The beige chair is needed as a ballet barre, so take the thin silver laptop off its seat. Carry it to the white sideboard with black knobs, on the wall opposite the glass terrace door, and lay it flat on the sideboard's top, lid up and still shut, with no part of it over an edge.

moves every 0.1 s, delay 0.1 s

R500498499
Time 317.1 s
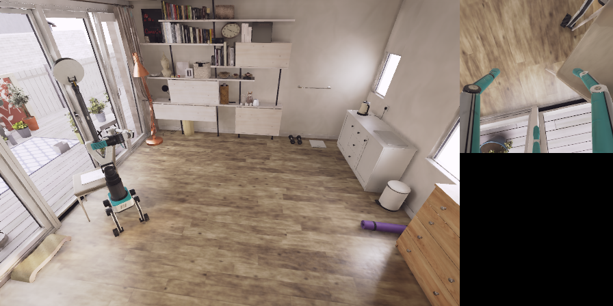C532 R088883881500600500422500438175t500404700i583548700m417548700e172805848

R498494507501497502500
R496487519503492504500
R494479530506486507500
R493472536508483508500
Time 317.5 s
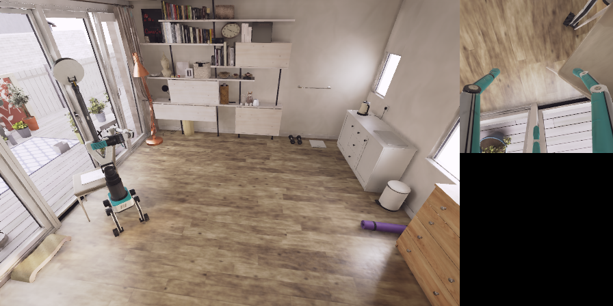C532 R087880885497600501425499434175t500404700i583548700m417548700e172804848

R494471534508483508500
R495473528507485507500
R495476522506487506500
R496478518506488505500
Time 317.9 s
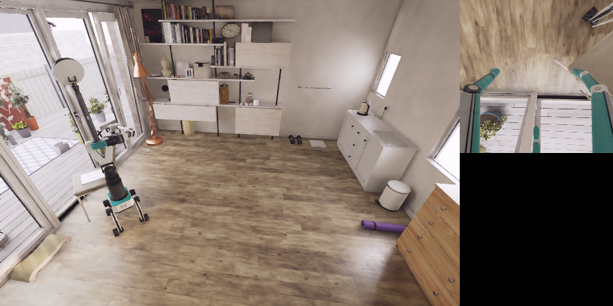C532 R084871897487599508440499420175t500404700i583548700m417548700e174800850

R497477517506489505500
R498476515506489505500
R498475514506489505500
R497475513506489505500
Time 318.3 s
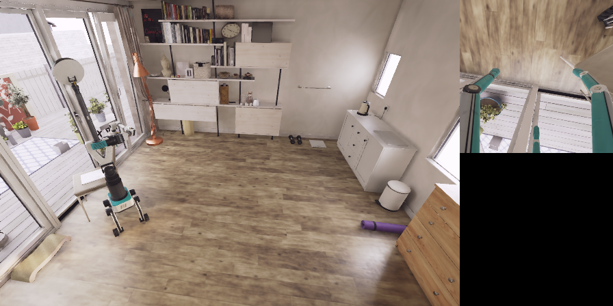C532 R083864904480597513451501413175t500404700i583548700m417548700e176797851

R497475512506489505500
R498474510506489505500
R498473509506489505500
R498473508506489505500
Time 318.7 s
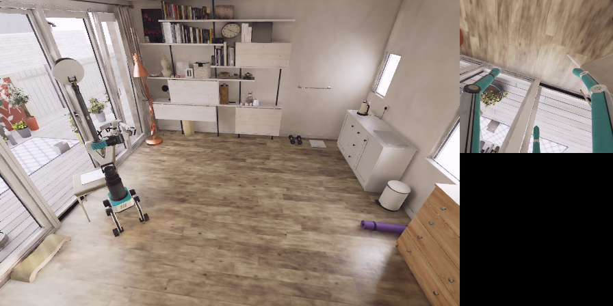C532 R081854909471594516465505407175t500404700i583548700m417548700e180794852

R499474507506489505500
R500473506507489504500
R500473504507489504500
R499472503507489504500
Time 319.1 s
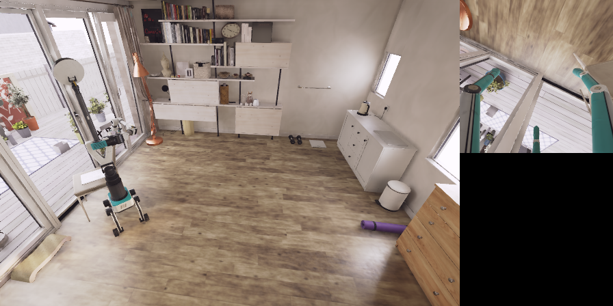C532 R081846911465592519475510404175t500404700i583548700m417548700e182792852

R500473503507489505500
R499472501507489505500
R500472500507490505500
R500471499507490504500
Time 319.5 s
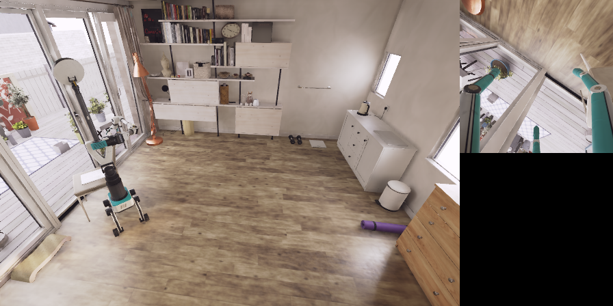C532 R080837913457588521487517402175t500404700i583548700m417548700e186791853

R500472498507490504500
R501472496507489504500
R502472495507490504500
R502472495508490505500
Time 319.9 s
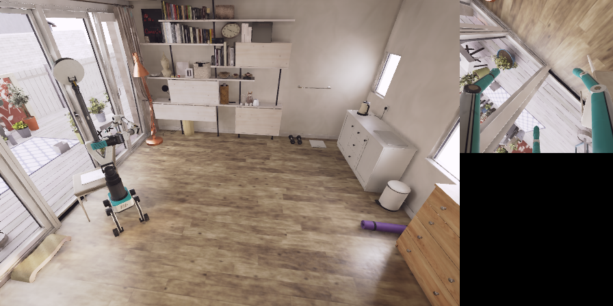C532 R080828913450584523498525403175t500404700i583548700m417548700e190789853

R501472494508490505500
R501473493508490504500
R501473491507490504500
R502473490507490504500
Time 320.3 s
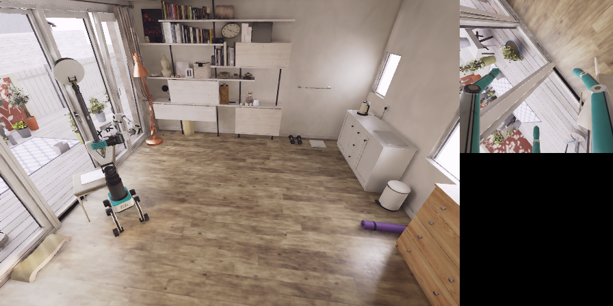C532 R080818911443579524508534406175t500404700i583548700m417548700e195788853

R502474489508490504500
R502474488508490504500
R502474487508490504500
R502474487508490504500
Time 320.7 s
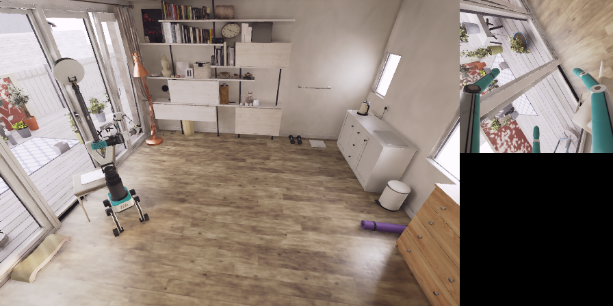C532 R080808907436573524518544412175t500404700i583548700m417548700e201787852

R503475486508490504500
R503475485508490505500
R503476483509490504500
R503477482509490504500
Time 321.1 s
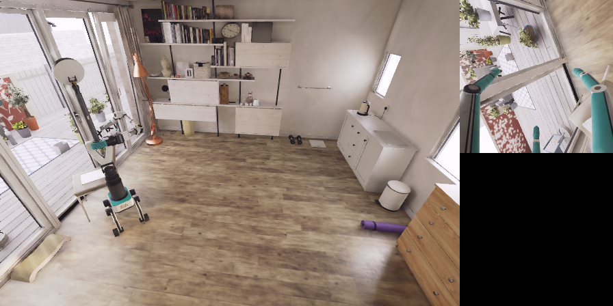C532 R081800903430567523526554420175t500404700i583548700m417548700e205787851

R503477482509490504500
R503478481508491504500
R503479480508491504500
R503479479508491504500
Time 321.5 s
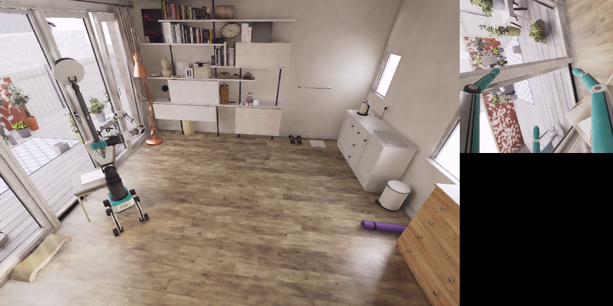C532 R082793897425563522531562428175t500404700i583548700m417548700e209786850

R503480478508490505500
R504480477509490505500
R503481476509490504500
R504481476509491504500
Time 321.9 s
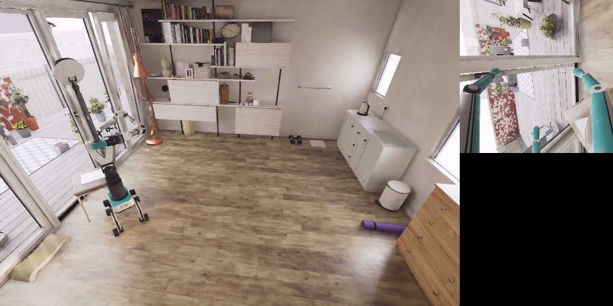C532 R082786890419556519535571438175t500404700i583548700m417548700e214787849

R503483475509491504500
R504484474509491504500
R504485473509491504500
R504485472508491504500
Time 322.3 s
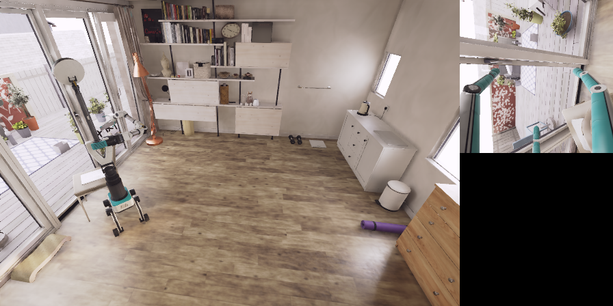C532 R084780882415550516537578450175t500404700i583548700m417548700e218787847

R504485472508491504500
R504486471509491504500
R504488470509491505500
R504489470509491505500
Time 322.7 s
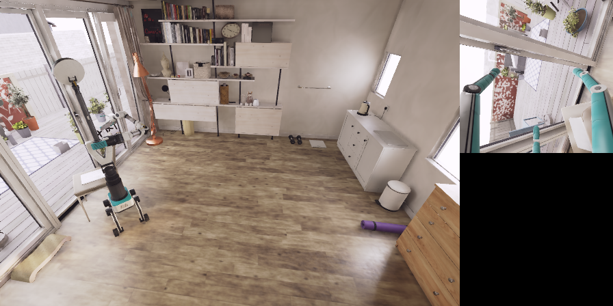C532 R085775872411545512538585463175t500404700i583548700m417548700e223787845

R504490469509491505500
R504490468509491504500
R504492468509491504500
R504492467509491504500
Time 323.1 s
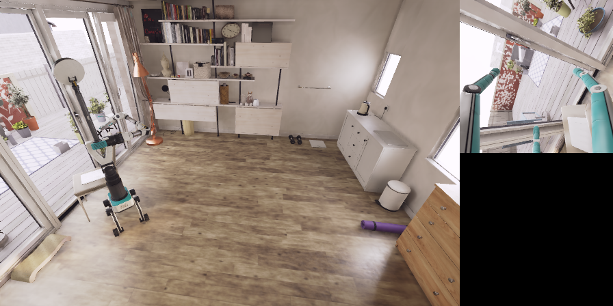C532 R086772862408539507536590476175t500404700i583548700m417548700e228788843

R504494467509491504500
R504494466509491504500
R504496466509492504500
R504496466508492504500
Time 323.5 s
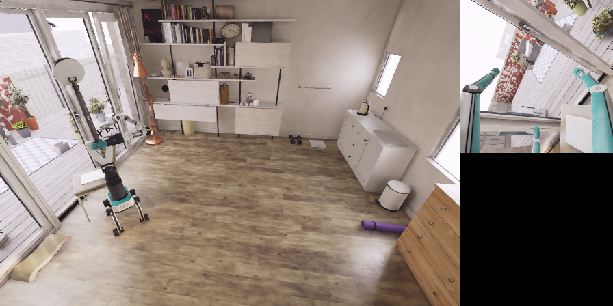C532 R088770849406533501533594491175t500404700i583548700m417548700e234788840

R505497459510490505500e519498488
R506499449513488506500
R505500452512489506500
R503500468
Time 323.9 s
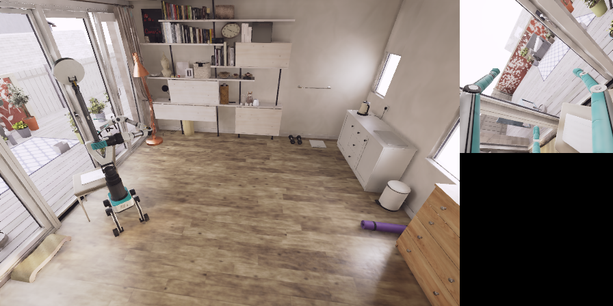C532 R090769834404527494527596508175t500404700i583548700m417548700e240787836

hold
hold
hold
hold
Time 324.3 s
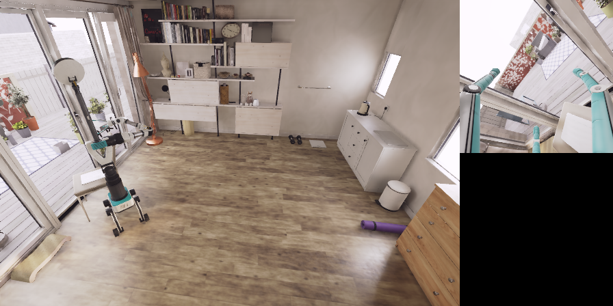C532 R091769831404526492525596511175t500404700i583548700m417548700e241787835

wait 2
R498498497
hold
R498497497
hold
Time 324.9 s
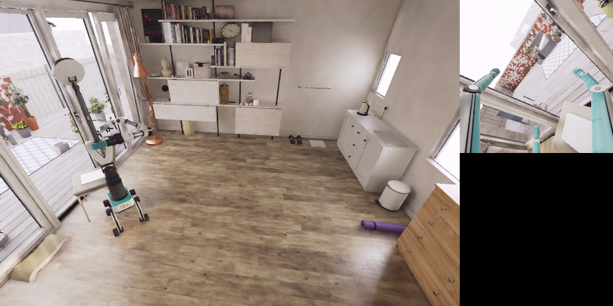C532 R090769830404526492525596511175t500404700i583548700m417548700e240787835

hold
hold
hold
B492499500
B478498500
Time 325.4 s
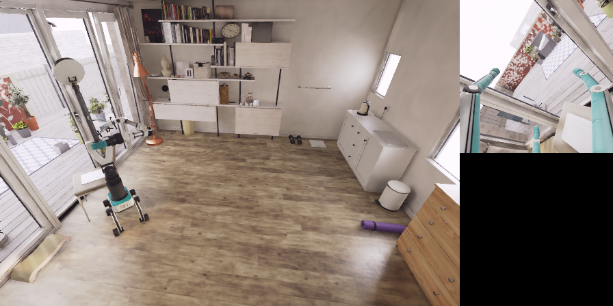C532 R090769830404526492525596511175t500404700i583548700m417548700e240787835

B463497501
B452497501
B446497500
R499499498 B447496500
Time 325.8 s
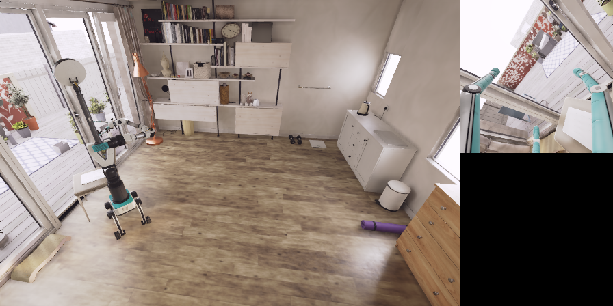C532 R102769818404526491525596511175t500404700i583548700m417548700e250787825

R498499498 B455497500
B467498500
B484499500
B495504500
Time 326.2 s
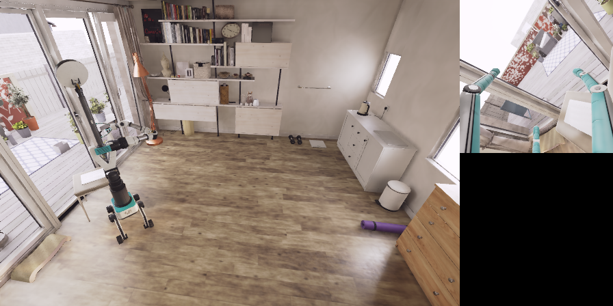C532 R114769805404526492525596511175t500404700i583548700m417548700e263787811

B497513499
B494525498
B491536497
B488545497
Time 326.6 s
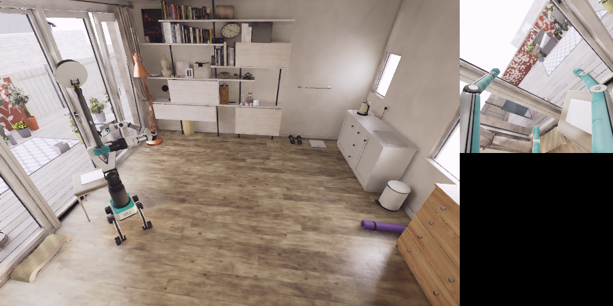C532 R109769798404526492525596510175t500404700i583548700m417548700e257787803

B486552497
B484558496
R497498497 B483562495
B482564495
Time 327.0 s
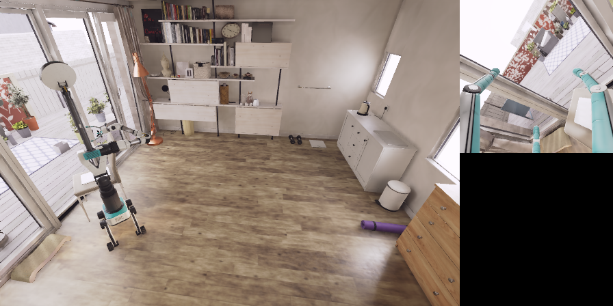C532 R096769781404526493525596510175t500404700i583548700m417548700e246787788

B482564495
B482563495
B483559496
R501499500 B485554496
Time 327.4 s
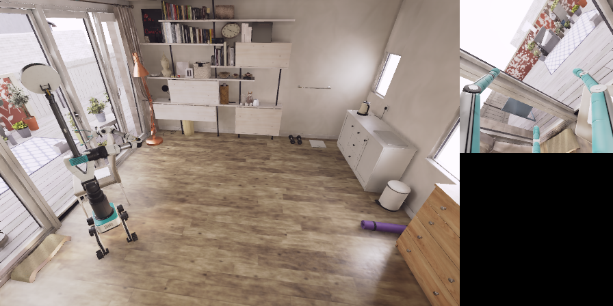C532 R081769759404526494526596510175t500404700i583548700m417548700e232787764

B488546496
B490537497
B492527498
R503499501 B495517499
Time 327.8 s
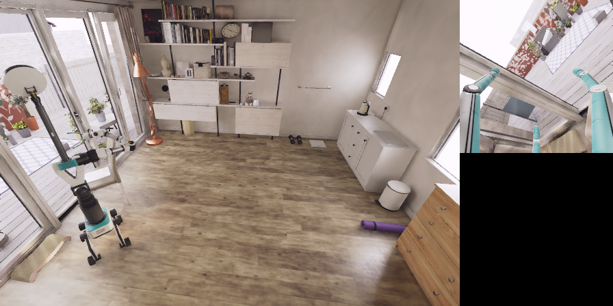C532 R069769743404526495526596510175t500404700i583548700m417548700e221787743

hold
hold
hold
hold
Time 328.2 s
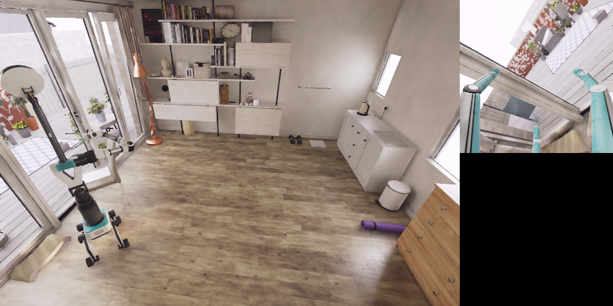C532 R069769743404526495525596509175t500404700i583548700m417548700e220787741

hold
hold
hold
hold
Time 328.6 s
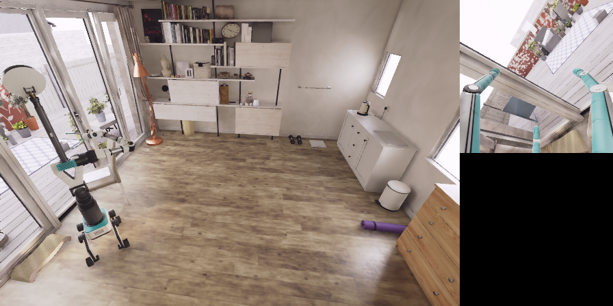C532 R069769743404526495525596510175t500404700i583548700m417548700e219787742

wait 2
R499500498
R498507499e500511500
R498517500e498522502
R497527501499500499500e498533504
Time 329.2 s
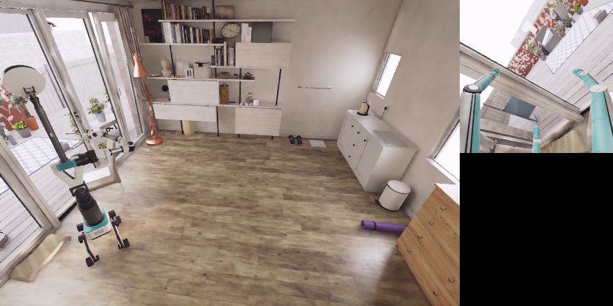C532 R069769743404526495526596510175t500404700i583548700m417548700e219788742

R497532501e500535503
R499531499e502532501
R499528497e503529500
R500522497e503525501
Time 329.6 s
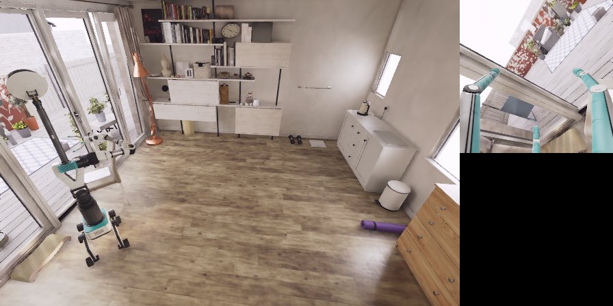C532 R068780744404527495526596509175t500404700i583548700m417548700e218799744

R500514496501500501500e501523503
R500505496e501517503
R500499496e500511502
Re500505500
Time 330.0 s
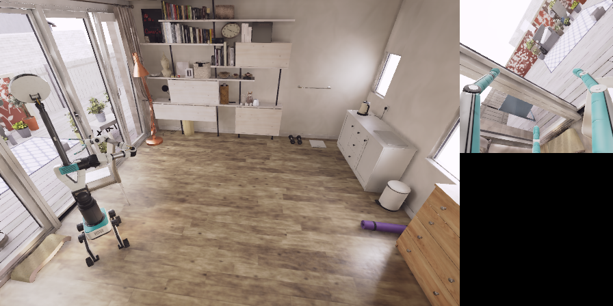C532 R069787743404526496526596509175t500404700i583548700m417548700e218807745

hold
hold
hold
R497500498
R495504496499498501500e500505498
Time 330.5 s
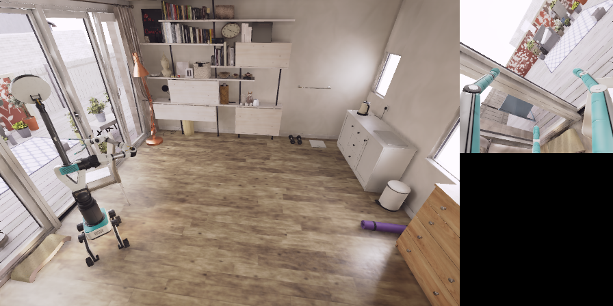C532 R069786743404526495525596510175t500404700i583548700m417548700e218807745

R490511492496496502500e498510499
R484521488492495505500e498516497
R478531484487494507500e495523497
R474541483483495509500e494530495
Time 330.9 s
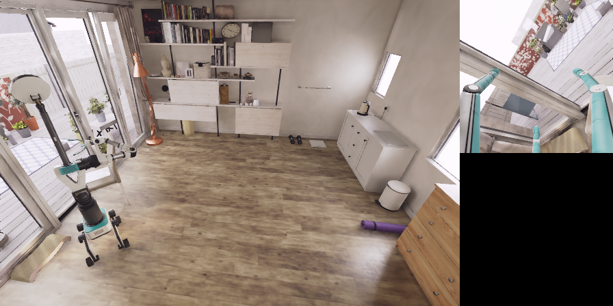C532 R067789740403523491523597506175t500404700i583548700m417548700e217809745

R472550483480497510500e493536493
R472561485478501509500e493540489
R475573487477506506500e494542485
R479586487476511502500e496543481
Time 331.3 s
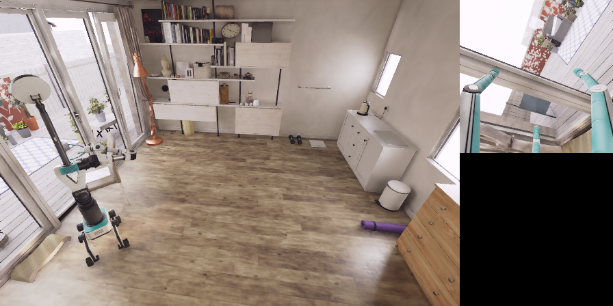C532 R057808734402508483511598482175t500404700i583548700m417548700e214823743

R485597484477514496500e497543478
R492605479479515491500e498540475
R500605473483514487500e500535474
R506598467486512484500e501528476
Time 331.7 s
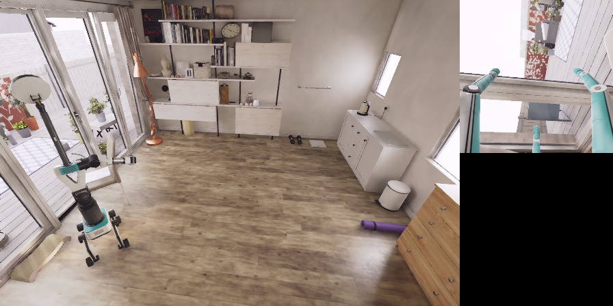C532 R052842730401509496510589455175t500404700i583548700m417548700e213837735

R510585467489509483500e502521480
R511566470492506485500e502513486
R509543478495503490500
R505522488498502494500
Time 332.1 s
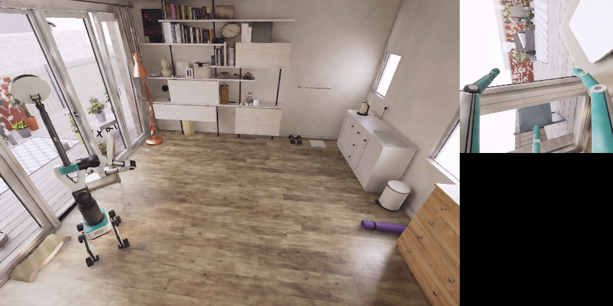C532 R055869721403525503519580443175t500404700i583548700m417548700e213843729

hold
R500500498500500499500
hold
hold
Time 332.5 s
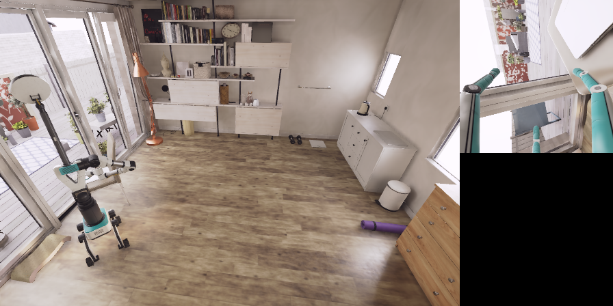C532 R056875718405530505521578441175t500404700i583548700m417548700e213844729

hold
R498499502501501500500
R495498510503503500500
R489497523506506501500e493509499
R484495538509509501500e487515498
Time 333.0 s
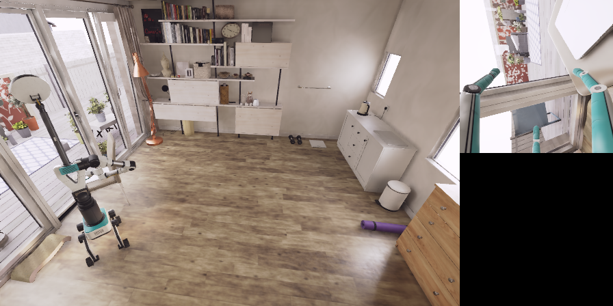C532 R056875719405530506521578442175t500404700i583548700m417548700e213844729

R479493553512513501500e480522497
R476491568514517500500e473526497
R475489580515521498500e465530497
R477488590515525496500e458532497
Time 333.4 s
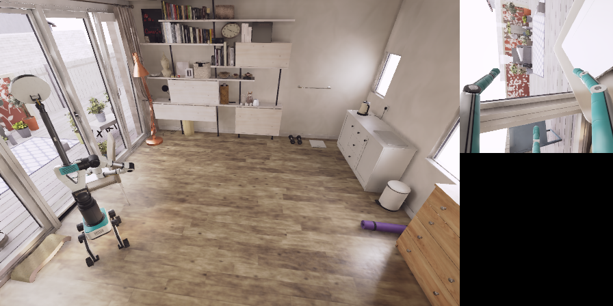C532 R049873737406527522513585450175t500404700i583548700m417548700e206851728

R481487596514528494500e450533496
R487488598512529491500e444533495
R494491596509530488500e438532494
R500497590504530485500e432529494
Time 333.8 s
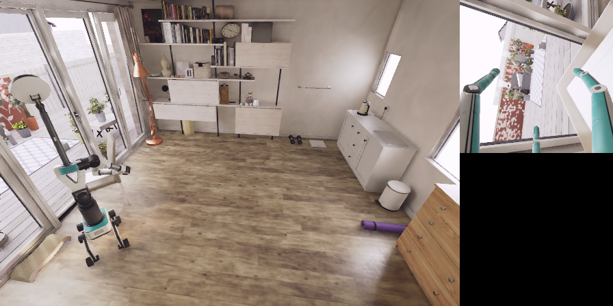C532 R043869776422526556505593463175t500404700i583548700m417548700e185864727

R504504580499528482500e427525493
R506511565493525479500e423520491
R506518548488521478500e421515490
R503525530483516477500e422509489
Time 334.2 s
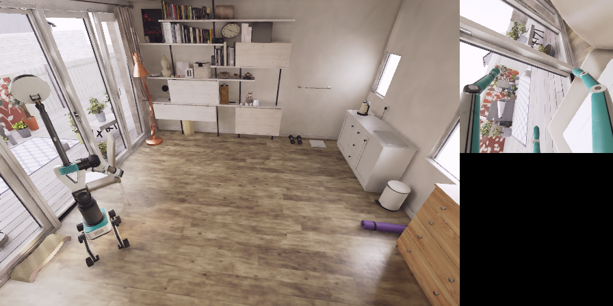C532 R045871803446538575510592461175t500404700i583548700m417548700e167870725

R499530513479510477500e424503489
R494532497475504478500e426497489
R489531483473498480500e431492490
R485527472472494482500e437488491
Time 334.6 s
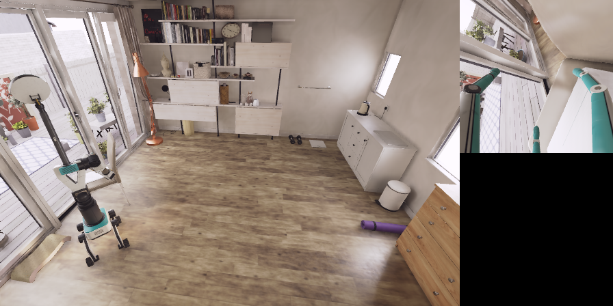C532 R047884809472569566529572437175t500404700i583548700m417548700e136872720

R482522465473490485500e444486492
R481516462476489488500e452486493
R483511464480489491500e462487494
R486506470484490494500e471489495
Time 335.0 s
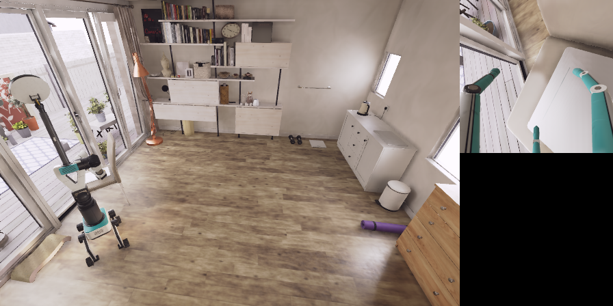C532 R042893798479588542545547424175t500404700i583548700m417548700e122869718

R491502478489493496500e480491497
R495500487494496498500e488494499
R498500494497498499500
hold
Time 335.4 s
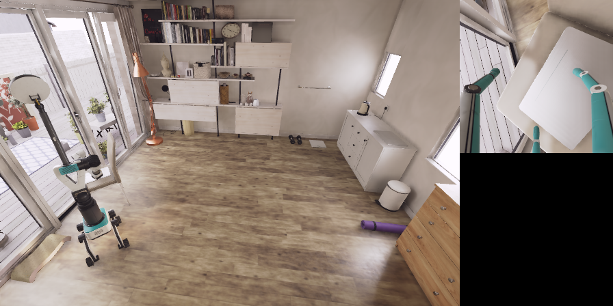C532 R038896788482595526555532423175t500404700i583548700m417548700e114866716

hold
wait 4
R501498500
hold
hold
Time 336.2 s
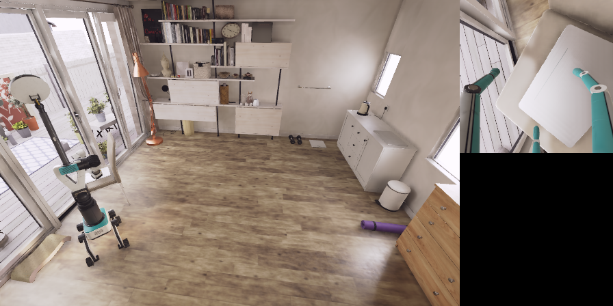C532 R038896788482595525556531423175t500404700i583548700m417548700e114866716

hold
R489506517499501499500
R479514534498501498500
R472520545498501497500
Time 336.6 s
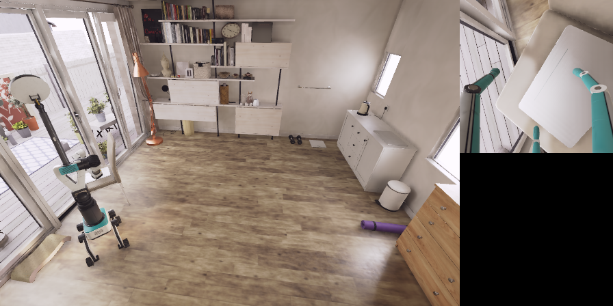C532 R038896789482595525555531423175t500404700i583548700m417548700e113865717

R473522544498501498500
R476523539498501499500
R480524534498501499500
R484526526
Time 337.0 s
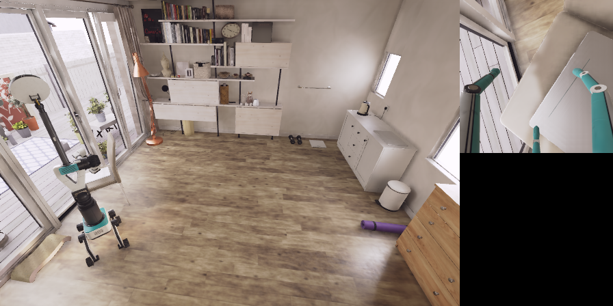C532 R028905806486597521555525421175t500404700i583548700m417548700e103848729

R488526519
R495525509
R501521500
R508513487
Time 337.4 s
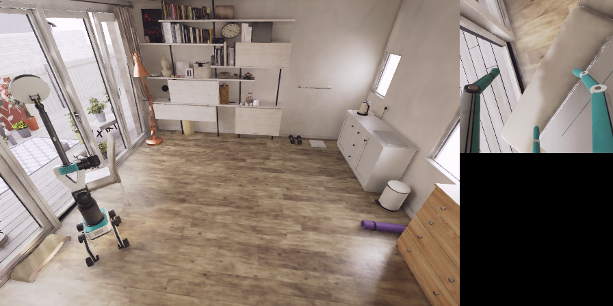C532 R024913812487597520555524420175t500404700i583548700m417548700e098841732

R514505478
R519500471e523540479
R521498468501500501500
R523499463501500501500i501505499
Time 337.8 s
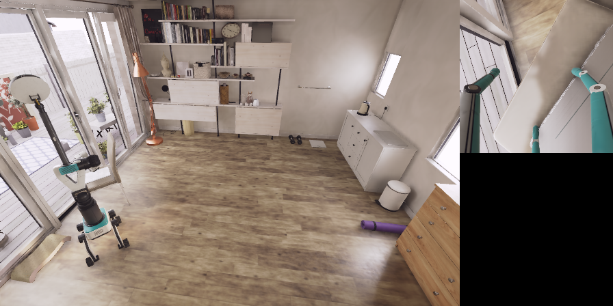C532 R027917807486597521555526421175t500404700i582544701m417545700e104851728

R525499461502501501500i501506498m499504499
R526499459502501501500i501507498m499504499
R526499459i502508498m499504499
R525499459501501501500i503509498m499504499e524528468
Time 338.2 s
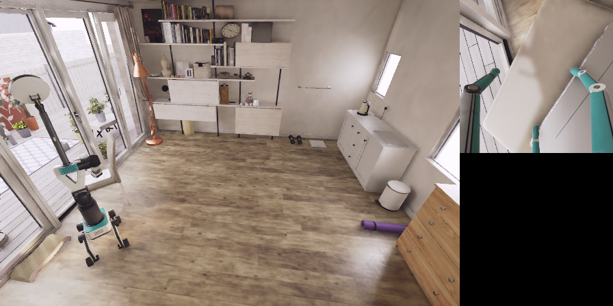C532 R035916795484596524555529421175t500404700i582543700m417547700e114865718

R525499459502501501500i503509498m499504499e523525468
R523499461i502509498e522522469
R522499463501500500500e521518472
R520499466501500500500
